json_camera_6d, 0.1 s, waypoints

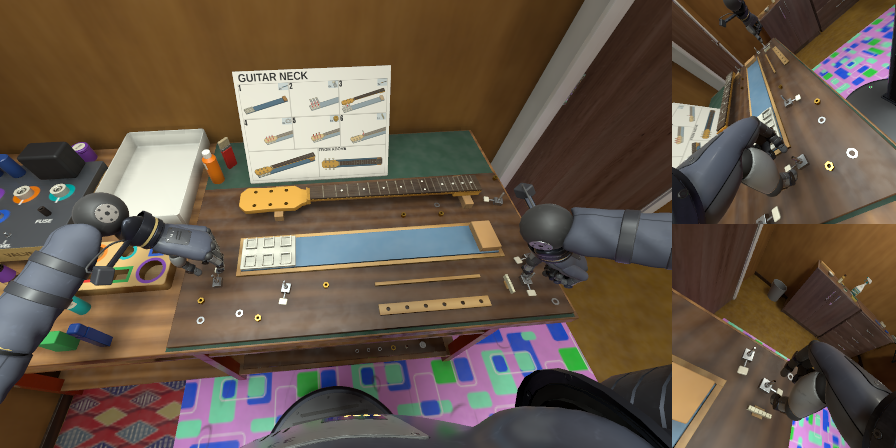R 439 105 627, 0 59 81, 100 -1 1, 17, tips 15 25 124, 15 69 125, 6 44 75, -10 41 66, -21 39 60. L -280 102 630, 0 59 81, -99 9 -7, 16, tips 15 -25 124, 15 -69 125, 6 -44 75, -10 -40 66, -21 -39 60. Base. Head -9 54. Camera 1490, 0 -59 -81
{"right": {"position": [0.439, 0.105, 0.627], "rotation": [-0.014, -0.811, 0.585, 1.000, -0.011, 0.009], "gripper": 0.017, "thumb": [0.015, 0.025, 0.124], "index": [0.015, 0.069, 0.125], "middle": [0.006, 0.044, 0.075], "ring": [-0.010, 0.041, 0.066], "little": [-0.021, 0.039, 0.060]}, "left": {"position": [-0.280, 0.102, 0.630], "rotation": [0.116, 0.803, -0.585, -0.993, 0.094, -0.068], "gripper": 0.016, "thumb": [0.015, -0.025, 0.124], "index": [0.015, -0.069, 0.125], "middle": [0.006, -0.044, 0.075], "ring": [-0.010, -0.040, 0.066], "little": [-0.021, -0.039, 0.060]}, "base": [0.000, 0.000, 0.000], "head": [-0.157, 0.943]}

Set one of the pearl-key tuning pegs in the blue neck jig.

{"right": {"position": [0.439, 0.106, 0.628], "rotation": [-0.014, -0.811, 0.585, 1.000, -0.011, 0.010], "gripper": 0.016, "thumb": [0.015, 0.024, 0.124], "index": [0.015, 0.069, 0.125], "middle": [0.006, 0.044, 0.075], "ring": [-0.010, 0.041, 0.066], "little": [-0.021, 0.039, 0.059]}, "left": {"position": [-0.280, 0.103, 0.632], "rotation": [0.123, 0.801, -0.586, -0.992, 0.099, -0.072], "gripper": 0.016, "thumb": [0.015, -0.024, 0.124], "index": [0.015, -0.069, 0.125], "middle": [0.006, -0.044, 0.075], "ring": [-0.009, -0.040, 0.066], "little": [-0.021, -0.040, 0.060]}, "base": [0.000, 0.000, -0.001], "head": [-0.144, 0.943]}
